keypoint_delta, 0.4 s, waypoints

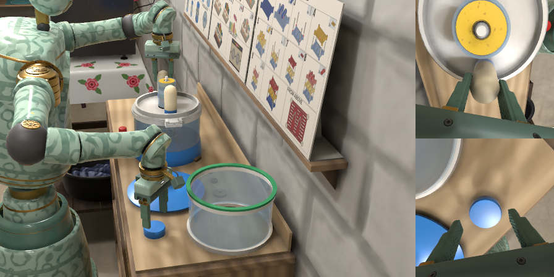R -121 784 1155, 0 100 1, -45 1 -89, 71. L -138 600 1697, 0 100 0, -100 0 4, 39. Base. Camera 848, 1 44 90, 100 -2 0

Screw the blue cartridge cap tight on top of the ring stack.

R500500500 L500499500489501500510501499 B500500500
